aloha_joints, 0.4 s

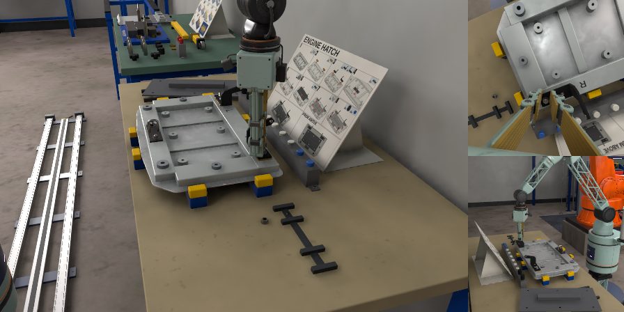R joints -1 35 105 -1 40 31, 777 10 93, 1 -1 -100, 50 87 0, 22. Torso joints 22. Camera 468 -842 558, 24 84 -48, 96 -28 0
[-0.016, 0.603, 1.831, -0.009, 0.703, 0.542, 0.13, 0.022]

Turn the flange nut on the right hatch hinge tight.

[-0.003, 0.632, 1.765, -0.001, 0.745, 0.523, 0.13, 0.022]
